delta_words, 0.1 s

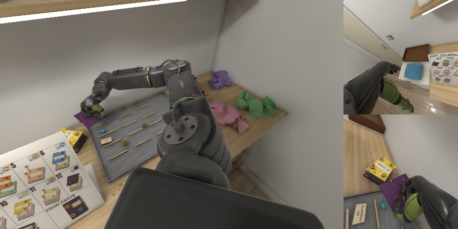R -366 521 508, -1 100 -1, -99 -1 17, 14, tips 17 27 107, 18 66 108, 6 45 63, -11 42 56, -22 42 51. L -516 95 -174, 0 100 0, 97 0 -26, 96, tips 15 12 123, 21 -106 124, 4 -106 125, -13 -107 122, -28 -104 102. Base. Head -75 45. Camera 619, 0 70 71, 100 0 0

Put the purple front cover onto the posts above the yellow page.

R left 32 down 1 near 14 tipaway 1 ccw 11 close 14t500505498i500495498m500500500r500500500l500500500 L right 0 tipaway 0 B500500500
